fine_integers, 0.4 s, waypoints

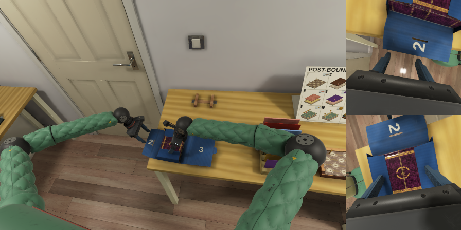R 691 74 48, -1 43 -90, 100 3 0, 110. L 718 262 15, 1 -43 -90, -100 -2 0, 66. Base. Camera 147 -259 1098, 54 29 -79, 28 -95 -16
69112,7362,4801,-19506,-20002,-4359,10994,71761,26204,1474,20011,-19568,4498,6644,0,0,0

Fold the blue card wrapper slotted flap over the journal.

69069,7347,4602,-19572,-20102,-4451,11000,71854,25189,1874,20010,-19569,4497,6644,-21,73,-6
